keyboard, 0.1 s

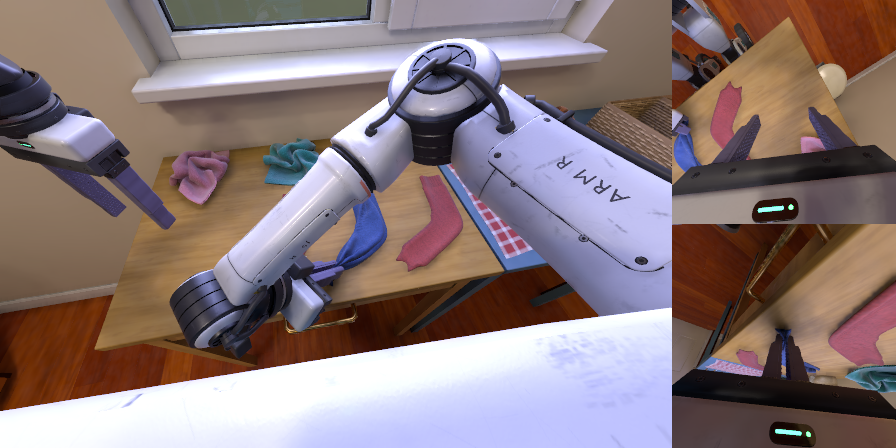R -4 437 193, 48 73 48, -71 1 70, 7. L -328 308 237, 0 100 0, -97 0 26, 90. Base. Head -8 55. Camera 1275, 0 82 57, 100 0 0

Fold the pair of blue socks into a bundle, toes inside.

R> d1 r2 k2 j1 x2
